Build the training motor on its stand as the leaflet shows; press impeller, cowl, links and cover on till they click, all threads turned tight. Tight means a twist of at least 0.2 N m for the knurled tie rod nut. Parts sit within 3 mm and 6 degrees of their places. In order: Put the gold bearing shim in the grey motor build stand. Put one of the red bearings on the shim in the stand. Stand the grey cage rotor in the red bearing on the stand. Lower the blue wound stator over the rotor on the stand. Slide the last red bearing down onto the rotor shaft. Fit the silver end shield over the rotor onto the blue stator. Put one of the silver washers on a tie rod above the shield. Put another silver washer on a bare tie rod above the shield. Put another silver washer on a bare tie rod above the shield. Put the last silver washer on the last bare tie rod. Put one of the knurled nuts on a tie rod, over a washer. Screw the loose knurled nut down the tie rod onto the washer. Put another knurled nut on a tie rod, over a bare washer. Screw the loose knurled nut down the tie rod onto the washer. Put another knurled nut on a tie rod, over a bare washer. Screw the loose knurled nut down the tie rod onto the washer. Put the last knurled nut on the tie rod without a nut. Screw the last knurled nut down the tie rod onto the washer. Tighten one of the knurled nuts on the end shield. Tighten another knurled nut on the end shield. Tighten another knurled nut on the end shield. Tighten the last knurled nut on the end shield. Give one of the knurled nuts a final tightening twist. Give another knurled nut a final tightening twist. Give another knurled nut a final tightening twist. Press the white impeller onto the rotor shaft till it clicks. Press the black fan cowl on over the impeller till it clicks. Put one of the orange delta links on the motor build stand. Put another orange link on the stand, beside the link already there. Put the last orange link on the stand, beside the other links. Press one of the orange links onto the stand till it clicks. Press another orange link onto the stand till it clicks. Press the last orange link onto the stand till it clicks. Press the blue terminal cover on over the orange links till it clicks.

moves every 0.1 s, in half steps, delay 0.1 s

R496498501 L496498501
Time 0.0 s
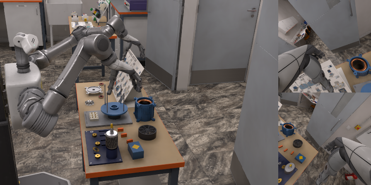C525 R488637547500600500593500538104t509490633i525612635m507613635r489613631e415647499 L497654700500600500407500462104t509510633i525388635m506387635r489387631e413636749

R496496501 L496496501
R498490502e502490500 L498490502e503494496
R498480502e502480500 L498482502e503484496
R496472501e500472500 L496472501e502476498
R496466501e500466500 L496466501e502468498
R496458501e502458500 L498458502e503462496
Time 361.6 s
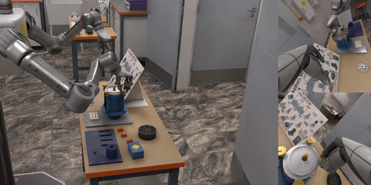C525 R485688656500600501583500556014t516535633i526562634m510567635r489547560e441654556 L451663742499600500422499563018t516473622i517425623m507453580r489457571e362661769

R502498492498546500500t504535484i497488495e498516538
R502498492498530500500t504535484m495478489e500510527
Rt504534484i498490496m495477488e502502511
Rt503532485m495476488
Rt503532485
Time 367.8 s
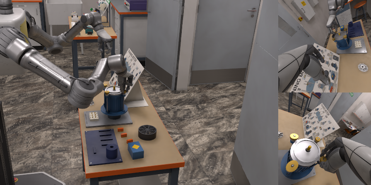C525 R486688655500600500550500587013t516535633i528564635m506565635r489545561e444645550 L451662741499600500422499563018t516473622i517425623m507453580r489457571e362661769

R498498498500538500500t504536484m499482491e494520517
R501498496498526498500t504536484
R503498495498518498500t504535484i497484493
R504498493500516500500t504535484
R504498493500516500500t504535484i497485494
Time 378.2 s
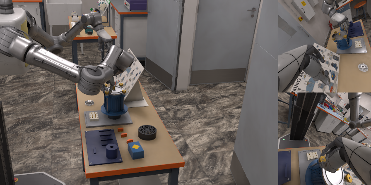C525 R463688651501600500417501555013t516535634i527566635m506562634r489546560e452633561 L451663741499600500422499563018t516473622i517425623m507453580r489457571e362661769

R495498495500546500500t504537483i496482493m500485493
R497498497500546500500t504536483m500483492
R497498497502538500500t504537483
R497498497502520500500t504537483
Rt504537483m498482491
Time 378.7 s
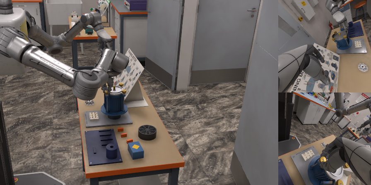C525 R463688651501600500441500581015t516535634i526566635m508565635r489546560e449635551 L451663741499600500422499563018t516473622i517425623m507453580r489457571e362661768

Rt504537482
Rt504537482
Rt502520493i499490497m499491496
Rt500500501i501500500m501500500
Rt500499500i500501500m501500500
Rm501501500
R497500495t500501499i499501500
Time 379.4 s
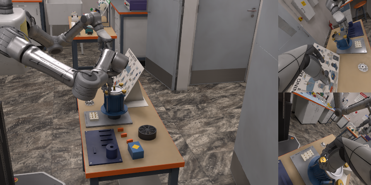C525 R463688651501600500442500582018t515532635i526567635m508566636r489546560e449635550 L451663741499600500422499563018t516473622i517425623m507453580r489457571e362661768

Rt500500499i500501500m500501500
Rt499496500i500505500m500505500r500500501
Rt499495500i500506500m499508499r500498505
Rt500497500r500497507
Ri500501500m499502500r500498507
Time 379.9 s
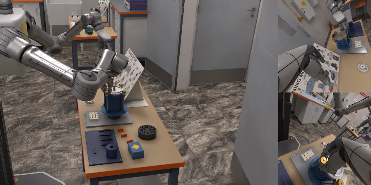C525 R462688650501600500442500582029t515528634i526573635m508573635r489545563e449635550 L451663741499600500422499563018t516473622i517425623m507453580r489457571e362661768

R498494498t500501500i500499500r500499505
R497486495r500500504
R497484495500482502500t500501500m500499500
R497490497500450502500
R498496500500428500500
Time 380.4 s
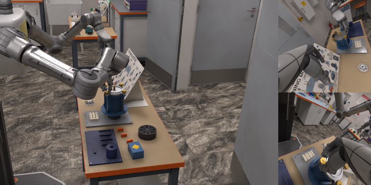C525 R462686650500600500435500576029t515528634i525573635m507573635r489543571e449634551 L451662741499600501422499563018t516473622i517425623m507453580r489457571e362661768

R498498500498418500500
R498498500498414500500
R498496500500412500500
R497496497500430500500
R498498498498466500500
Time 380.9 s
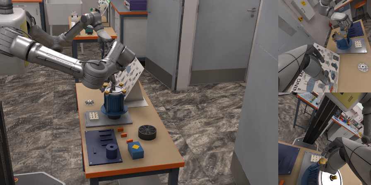C525 R462686650500600501401500510028t515528634i525573635m507573635r489544571e455630570 L451663741499600500422499563018t516473622i517425623m507453580r489457571e362661768

hold
hold
hold
R498504498
R500510500500498498500
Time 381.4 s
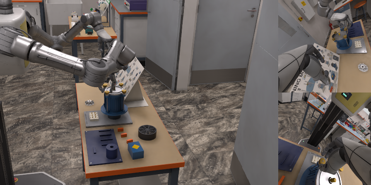C525 R462686650500600500400500502028t515528634i525573635m507573635r489544571e456629574 L451662741499600500422499563018t516473622i517425623m507453580r489457571e362661768

R498510500
R498506498t500501500i500499500m500498500
R498502498500498500500t501504500i500496500m500495500
Ri500495500
R497498497500498500500t501504500i500495500m500495500
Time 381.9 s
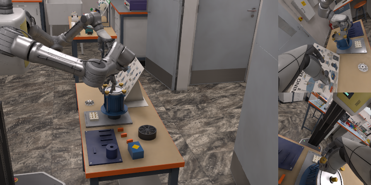C525 R463688650501600500400501500023t515531634i526570635m507569635r489544571e455630575 L451663741499600500422499563018t516473622i517425623m507453580r489457571e362661769

R497498497500496500500t501504500i500495500m500499500
Rt500499500i500495500
R498498498500496500500i500495500
Rt501508498i499497499m499495498
R498498498500498500500t502522493i498491496m499489495r500500497
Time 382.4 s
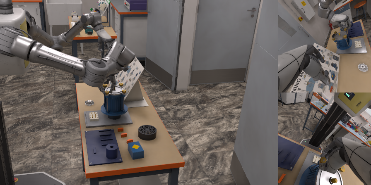C525 R462688650500600500400500497019t515531634i526564636m507568635r489544571e456630575 L451663741499600500422499563018t516473622i517425623m507453580r489457571e362661768

R498500498500498500500t502524493i498490496m499489496
R498498498t502525492i498489496m500489496r500500497
Rt502526490i498488495m500488495r500500497
Rt502528489i498487495m500487494r500500497
R497498497500504500500t502529489i497486495m499486494r500500497
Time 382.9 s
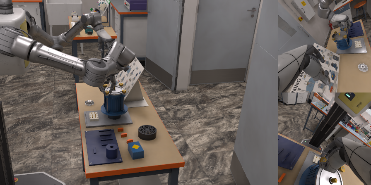C525 R463688650500600499400500496015t516534634i526564635m507566635r489544566e456630576 L451663741499600500422499563018t516473622i517425623m507453580r489457571e362661768

R497498497502518500500t503531487i497485494m499485493r500501497e501498488
R497498497502534500500t503534485i497484493m499484492r500501497
R498498498500542500500t503535484i497483493r500501497
R497498497500546500500t503535484r500501498
R497498497500546500500t503535484m499484492r500501498
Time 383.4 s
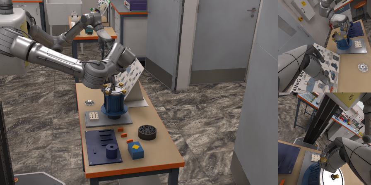C525 R463688650500600499402500520014t516534634i528563635m506566635r489545562e455631571 L451663741499600500422499563018t516473622i517425623m507453580r489457571e362661769

R497498497500544500500t503535484r500501499
R498498500502534498500t503534484i495486493m500482491r500501499
R500498502502522498500t503533485i496488495m501481491
R499498504502518500500t502533485
R499498504500516500500t502532485i497489495
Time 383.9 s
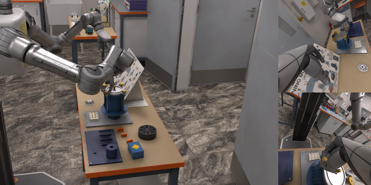C525 R462688649500600500413500549011t516536633i526560634m507568635r489546560e453633561 L451662741499600501422499563018t516473622i517425623m507453580r489457571e362661769

R501498504500516498500t502533485
R501498504500518498500t502533485m498479490
R501498504500528500500t502532485
R501498504500538500500t502533485i497490496e492500472
R501496504502534498500t502533485i497491496
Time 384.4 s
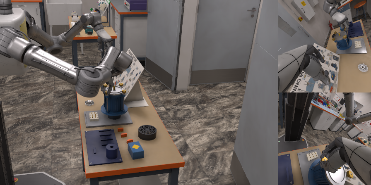C525 R462688649499600499424500565011t516536633i526558633m507569635r489546560e451634557 L451662741499600501422499563018t516473622i517425623m507453580r489457571e362661768

R503496507502524498500t502532485i497493497
R507498508500518498500t501530486m499477489
R508498510500516498500t501529486i499496498m499476488
R509496508500516498500t503530485i499493496m498480491
R509496508500516498500t503530485
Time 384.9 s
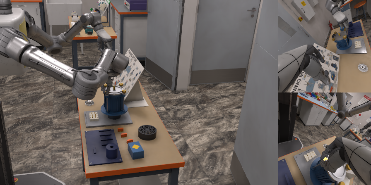C525 R461688649499600499438500578007t517539632i524555632m511569635r489546560e449634551 L451662741500600501422499563018t516473622i517425623m507453580r489457571e363661768

Rt503530486
Rt503529486
Rt503530486i499495499m499477490
Rt503530486
R500500502500500500500t503531485
Rt503530486
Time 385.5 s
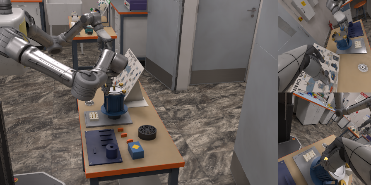C525 R461688649499600499441500581003t517541632i523549630m508571636r489546560e449635550 L451662741500600501422499563018t516473622i517425623m507453580r489457571e363661768

Rt503529486
Rt503529486m498476490
R498498500500500500500t503529486
Rt503529486
Rt506529486i499497499m498475489
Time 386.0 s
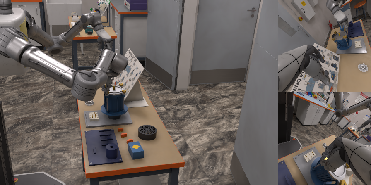C525 R461688648498600499441500581001t517542632i523549630m508570636r489546560e449635549 L451662741499600501422499563018t516473622i517425623m507453580r489457571e362661768

Rt506529485
R498498498500500500500i500497498
Rm497475489
hold
Rt506528485i499497498
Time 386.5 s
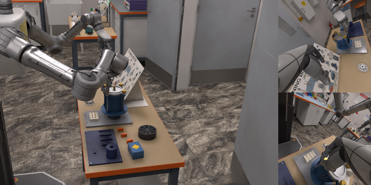C525 R461688648498600499441499581002t517541632i525550631m511569636r489546560e448635549 L451663741499600500422499563018t516473622i517425623m507453580r489457571e362661769

Rt506528484
Rt503515493i500500499m495486495
Rt500498500i501503501m499498500
Rt499495500i502504501m501500500
Rm501500500
Rm500500499
Ri500501500m500501499
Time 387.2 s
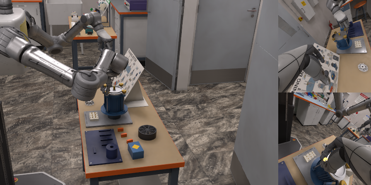C525 R461688648498600499441499581009t517537632i526555631m513571637r489546560e448635549 L451663741499600500422499563018t516473622i517425623m507453580r489457571e362661769

Rt499497500i500503500m501504499
Rt499493502i501512503m498506499r500498505
Rt499492502i501514504m496503499
Ri500512503m496499499r500499507
R500488502500502498500i499507501m497497500r500499506
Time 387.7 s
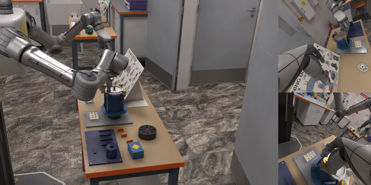C525 R461688648498600499441500581026t515530633i527568635m510576636r489544565e448634549 L451663741499600500422499563018t516473622i517425623m507453580r489457571e362661768

R506466510501504496500t500499501r500499505
R511450515501500496500m499499500r500499503
R513444517500492498500
R515454524500486500500t500501500i499500500r500500501
R523474538500478500500
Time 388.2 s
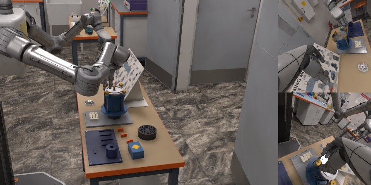C525 R464678652500600500439501579029t515528634i526573635m507573635r489543571e451630551 L451662741499600500422499563018t516473622i517425623m507453580r489457571e362661768

R529490547502472500500
R534498552502468500500
R535498555500466498500
R535498557500466498500
R533498554500466498500
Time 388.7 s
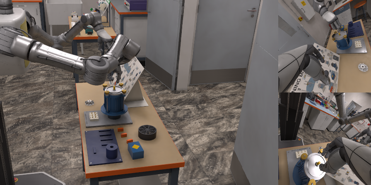C525 R473676666500600500419500559028t515529634i525573635m507573635r489543571e456627573 L451663741499600501422499563018t516473622i517425623m507453580r489457571e362661769

R534498552500466498500
R530500550500470498500
R526506542500474498500
R518518529501480496500
R508530512501490496500
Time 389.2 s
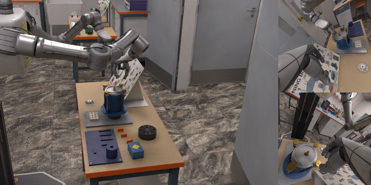C525 R481677680499600501406499534028t515529634i525573635m507573635r489543571e456621602 L451663741499600500422499563018t516473622i517425623m507453580r489457571e362661769

R502530500
R499516496
hold
R497498497500500500500
hold
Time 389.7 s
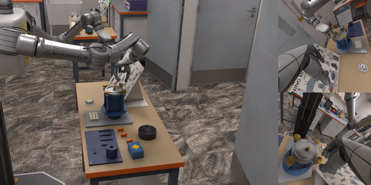C525 R482682681500600501405500532028t515529634i525573635m507573635r489543571e454623608 L451662741499600500422499563018t516473622i517425623m507453580r489457571e362661768

hold
hold
hold
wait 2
R495510493498502500500
R492522490498504500500
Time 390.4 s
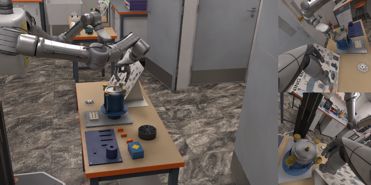C525 R482682681500600501405500532028t515529634i525573635m507573635r489543571e454623608 L451663741499600500422499563018t516473622i517425623m507453580r489457571e362661768

R492524490498504500500
R494520490500504500500t500502500m499498500
R493512492t501505500i500497500m499495500
R495502495500498500500m500495500e498492508
R497496497500496498500t501504500i500496500m500495500e501488515
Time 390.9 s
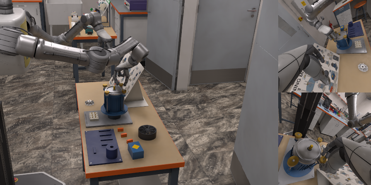C525 R481688679500600500406500535025t515531634i525572635m507571635r489543571e453627606 L451663741499600500422499563018t516473622i517425623m507453580r489457571e362661769

R498496498500496498500t500499500i500496500m500495500
Rm500500499
R497498495500498500500t500501500i500501500m500498499
R499498496500496500500t502516496i499495499m500492497r500500499
R498498498500496500500t503527490i498489496m499486494r500500497
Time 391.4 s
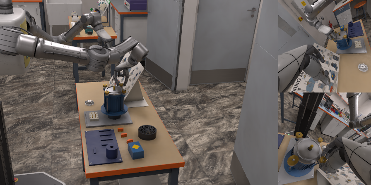C525 R481688679501600500405501532021t515531634i526568635m507568635r489543571e454625607 L451663741499600500422499563018t516473622i517425623m507453580r489457571e362661768

Rt503528489i498487495m499485493
Rt503527489i498486495m499484493r500500497
Rt503530488i498485495m499483493r500500497
Rt504534485i498483494m499482491r500500497
Rt504536483i497482493m500481490r500500497
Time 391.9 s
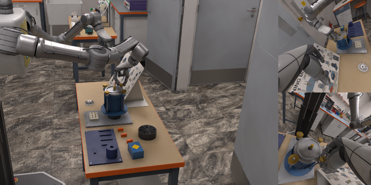C525 R481688679500600500405501530015t516535634i525567635m506566635r489543567e453625608 L451663741499600500422499563018t516473622i517425623m507453580r489457571e362661768

Rt504537483m500481491r500501497
R495496495t504536483r500501497
Rt504536483r500501497
Rt504537483m500482491r500501498
Rt504537483
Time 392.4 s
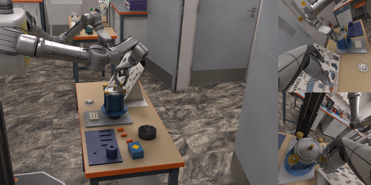C525 R481688679501600500405501530015t516535634i525567635m505565635r489545562e453625608 L451663741499600500422499563018t516473622i517425623m507453580r489457571e362661768

Rt503537483r500502499
Rt503537483
R495496495500510500500t503537483
R495496495500528500500t503537483
R497496495500542500500t503537483
R497496495502548500500t503537483i498484494
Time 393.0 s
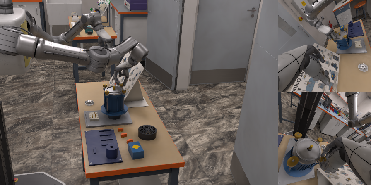C525 R481688679501600499408501538015t516535634i525566635m506566635r489547560e454626604 L451663741499600500422499563018t516473622i517425623m507453580r489457571e362661768

R497496497502548500500t503537483m500480490
R498496498502548500500t503536483
R498496498500548500500t503536483i497487495m498479489e503510449
R498496498500548500500t503536483m495478489
R498496498502546500500t503536483i497488495
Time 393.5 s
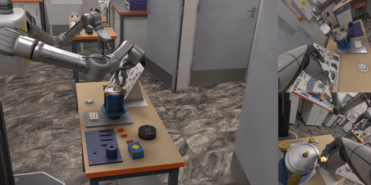C525 R481688679500600499432501574015t516535634i526564634m509568636r489547560e455630589 L451663741499600500422499563018t516473622i517425623m507453580r489457571e362661768

R498496500502546498500t503535483i496487494
R498496502502548498500t502535483i496486494
R498496502502548500500t502535483
R500496500502538500500t502535483
Rt502535483
